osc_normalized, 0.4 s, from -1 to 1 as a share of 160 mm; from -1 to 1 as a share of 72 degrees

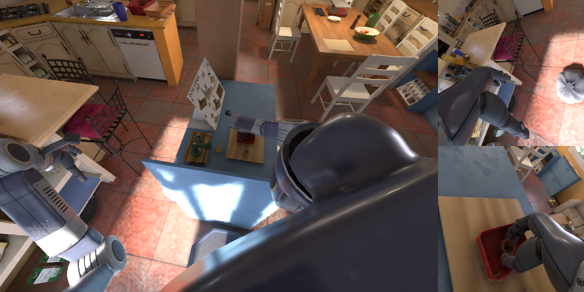R 482 -526 900, 0 0 -100, -3 -100 0, 28, tips 15 25 124, 24 68 125, 6 68 125, -10 42 56, -22 42 51. L 545 189 1209, 0 0 -100, -100 0 0, 96, tips 15 12 123, 21 -106 124, 4 -106 125, -13 -107 122, -28 -104 102. Base. Head -36 56. Camera 93 -43 1662, 46 -33 -83, -58 -81 0

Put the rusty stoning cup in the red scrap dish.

[0.000, 0.003, 0.004, 0.000, 0.000, 0.000, 0.20, -0.003, -0.051, 0.004, 0.002, 0.050, 0.003, 0.000, 0.046, 0.003, 0.000, 0.000, 0.000, 0.000, 0.000, 0.000, 0.000, 0.000, 0.000, 0.000, 0.000, 0.000, -1.00, 0.000, 0.000, 0.000, 0.000, 0.000, 0.000, 0.000, 0.000, 0.000, 0.000, 0.000, 0.000, 0.000, 0.000, 0.000, 0.000, 0.000, 0.000, 0.000, 0.000]
